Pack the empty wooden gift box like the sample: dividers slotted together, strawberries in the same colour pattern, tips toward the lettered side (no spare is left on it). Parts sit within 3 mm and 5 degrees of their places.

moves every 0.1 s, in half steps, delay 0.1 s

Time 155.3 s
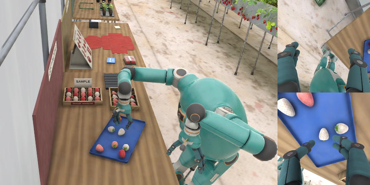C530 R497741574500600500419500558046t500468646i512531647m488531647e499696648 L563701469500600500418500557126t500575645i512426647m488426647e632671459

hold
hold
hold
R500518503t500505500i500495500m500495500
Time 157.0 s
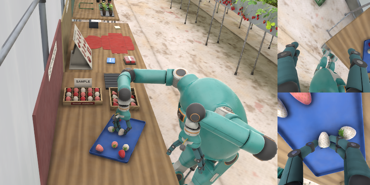C530 R497749574500600500419500559027t500478646i512521647m488521647e499700649 L563701469500600500418500557126t500575645i512426647m488426647e632671459

R500480500
R500462503
R500452514500492500500
R502450530500482500500
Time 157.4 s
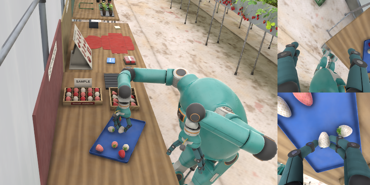C530 R497744575500600500419500558027t500478646i512521647m488521647e499698649 L563701469500600500418500557126t500575645i512426647m488426647e632671459

R506466564500464500500
R509484596502446499500
R509494614502436499500
R509496618499434498500
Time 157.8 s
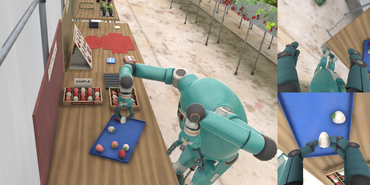C530 R498738591500600500404500530027t500478646i512521647m488521647e501695661 L563701469500600500418499557126t500575645i512426647m488426647e632671459

R510498620499432498500e548482618
R510498620502432499500
R510498620502432499500
R510500620502432499500
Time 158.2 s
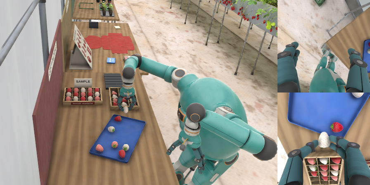C530 R500737617500600500402500479027t500478646i512521647m488521647e511691687 L563701469500600500418499557126t500575645i512426647m488426647e632671459

R510498620500432500500
R510498620500430500500
R510498620502430499500
R510498620502432499500
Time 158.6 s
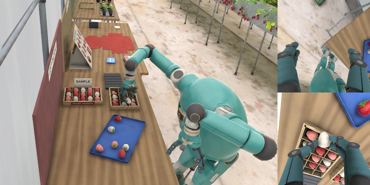C530 R502737643500600500425499433027t500478646i512521647m488521647e532681709 L563701469500600500418499557126t500575645i512426647m488426647e632671459

R509496621500432500500e622418527
R509496621500432500500
R508496609500436500500
R508500592502446499500
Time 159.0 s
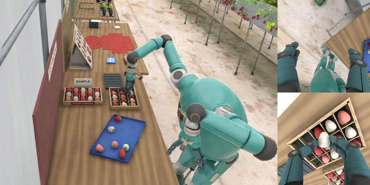C530 R504737670500600499467499406027t500478646i512521647m488521647e559664716 L563701469500600500418499557126t500575645i512426647m488426647e632671459

R506506561502464499500
R504512534502480499500
R500510514502490499500
hold
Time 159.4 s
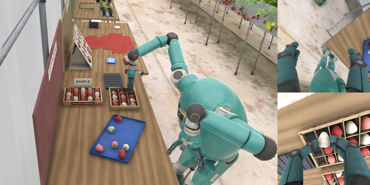C530 R505738681500600500490500401027t500478646i512521647m488521647e568659716 L563701469500600500418500557126t500575645i512426647m488426647e632671459

hold
hold
R502514499i500499500
R503528500
R503530500t500502499
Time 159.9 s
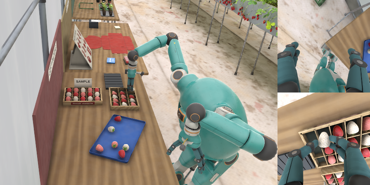C530 R505740681501600500490500400027t500478646i512521647m488521647e568659716 L563701469500600500418500557126t500575645i512426647m488426647e632671459

R502522499500500503500
R502512499
Rm500498499
hold
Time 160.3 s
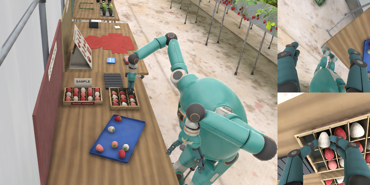C530 R506745681500600500490500400027t500478646i512521647m488521647e567660716 L563701469500600500418500557126t500575645i512426647m488426647e632671459

hold
Rt500499500i500501500m500501500
Rm500502500
hold
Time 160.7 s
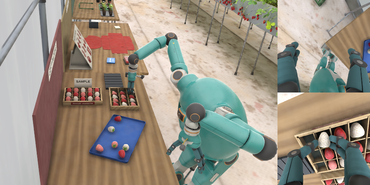C530 R506745681500600500490500400027t500477646i512522647m488522647e567660716 L563701469500600500418500557126t500575645i512426647m488426647e632671459

Rt500499500i500501500
Rm500501500
Rt500499500
Rt500499500i500501500
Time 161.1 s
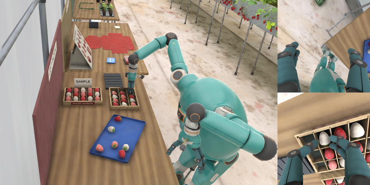C530 R506745681500600500490500400030t500476646i512523647m488523647e567660716 L563701469500600500418500557126t500575645i512426647m488426647e632671459

Rm500501500
Rt500499500
hold
Rt500499500i500501500
hold
R500498500t500497500i500504500m500503500
R499482498t500493500i500507500m500507500
R496466488
R490470454
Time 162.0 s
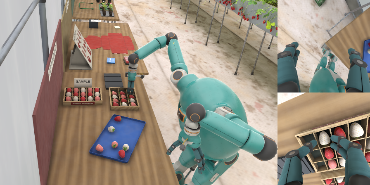C530 R506743681499600500490500400039t500472646i512527647m488527647e567659716 L563701469500600500418500557126t500575645i512426647m488426647e632671459

R483484417500502500500
R477496394
R475500388499502498500
R474502386499504498500
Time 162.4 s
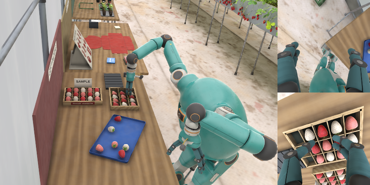C530 R503739665500600500489500401047t500468646i512531647m488531647e556665716 L563701469500600500418500557126t500575645i512426647m488426647e632671459

R476502385
R476502385e385576444
R475502384500502500500e391562425
R476500382
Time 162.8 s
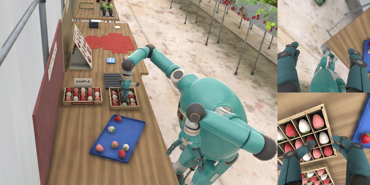C530 R497739640501600500488500401047t500468646i512531647m488531647e530683708 L563701469500600500418500557126t500575645i512426647m488426647e632671459

R477502384500502500500
R476502390498502501500
R480504402498502501500
R487512433
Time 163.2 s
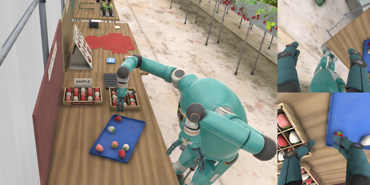C530 R492739615501600500486500401047t500468646i512531647m488531647e510693687 L563701469500600500418500557126t500575645i512426647m488426647e632671459

R494520467
R498516490
hold
hold
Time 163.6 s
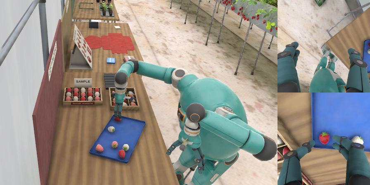C530 R490742606500600500485500401047t500468646i512531647m488531647e506697678 L563701469500600500418500557126t500575645i512426647m488426647e632671459

hold
R500516500t500506500i500494500m500494500
R500532500500498500500
R501536502t500506500i500494500m500494500
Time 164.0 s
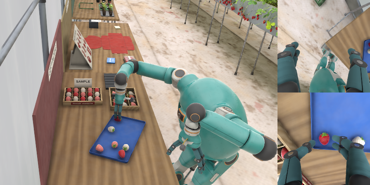C530 R490744606500600500486500401041t500470646i512528647m488529647e506697678 L563701469500600500418500557126t500575645i512426647m488426647e632671459

R501528502t500506500i500494500m500494500
R500516500t500506500i500494500m500494500
Rt500506500i500494500m500494500
R500500500t500501500i500494500m500499500
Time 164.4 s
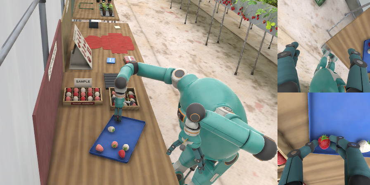C530 R490749606500600500486500401028t500477646i512522647m488522647e506700679 L563701469500600500418500557126t500575645i512426647m488426647e632671459

Rt500503499i500498499m500497499
hold
hold
hold
hold
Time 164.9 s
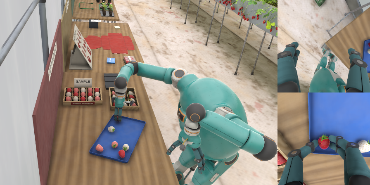C530 R490749606500600500486500401026t500478646i512521647m488521647e506700679 L563701469500600500418500557126t500575645i512426647m488426647e632671459

hold
R500496500
R500480500
R498462501500502500500
R497452510500510500500e504470509
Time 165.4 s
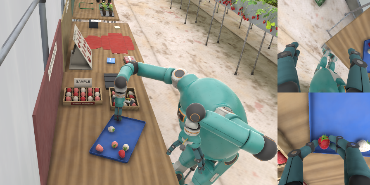C530 R490747606500600500486500401026t500478646i512521647m488521647e506699678 L563701469500600500418500557126t500575645i512426647m488426647e632671459

R496452525500522500500
R493466549500544500500
R489486568500562500500
R486496578500572500500
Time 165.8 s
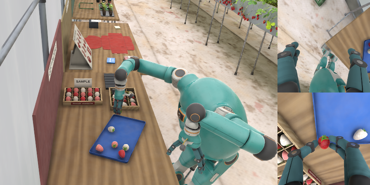C530 R489738611500600500468500405026t500478646i512521647m488521647e508693683 L563701469500600500418500557126t500575645i512426647m488426647e632671459

R487498580502574499500
R487498580502574499500
R486500578501574502500
R487500580501572502500
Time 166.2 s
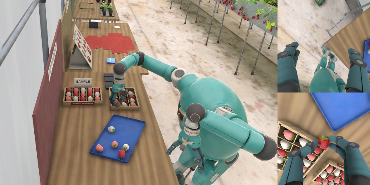C530 R486737629500600500423500436026t500478646i512521647m488521647e517689696 L563701469500600500418500557126t500575645i512426647m488426647e632671459

R487498580500572500500
R487498580500574500500
R486498578500574500500
R487498580503574500500
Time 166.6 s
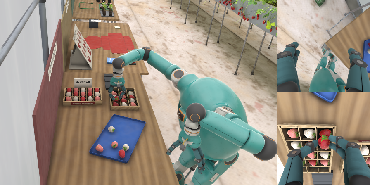C530 R483737646500600500401500487026t500478646i512521647m488521647e528684706 L563701469500600500418499557126t500575645i512426647m488426647e632671459

R487500580503574500500
R487500580500572500500
R486498581500572500500
R487498580501574502500
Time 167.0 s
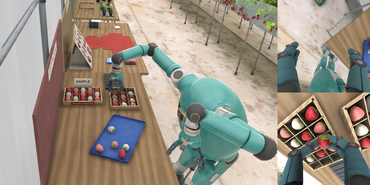C530 R480737664500600500409500542026t500478646i512521647m488521647e538678712 L563701469500600500418499557126t500575645i512426647m488426647e632671459

R486500578501572502500
R488500574501568502500
R490500566501562502500
R493506546500544500500
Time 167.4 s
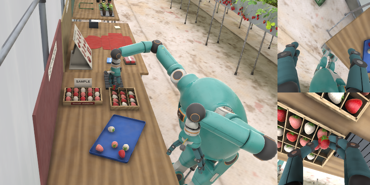C530 R477737681500600500445500583026t500478646i512521647m488521647e544674714 L563701469500600500418499557126t500575645i512426647m488426647e632671459

R496514525502524499500
R497510510
R500504503500502500500
hold
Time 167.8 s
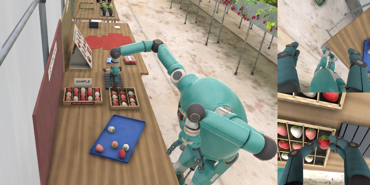C530 R476739688500600500465500594026t500478646i512521647m488521647e546673715 L563701469500600500418500557126t500575645i512426647m488426647e632671459

hold
R497510500
R496522498i500499500m500498499
R496526498
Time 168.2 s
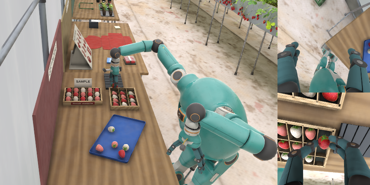C530 R476740688500600500465500594026t500478646i512521647m488521647e545673715 L563701469500600500418500557126t500575645i512426647m488426647e632671459

R497522500t500502499
R500512500
R500504500
hold
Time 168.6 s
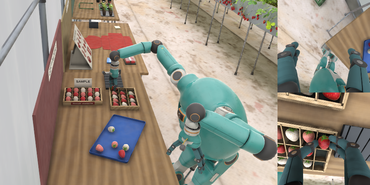C530 R476744688500600500465500594027t500478646i512521647m488522647e544674715 L563701469500600500418500557126t500575645i512426647m488426647e632671459

hold
Rt500499500i500501500m500501500
hold
hold
Rt500499500i500501500m500501500
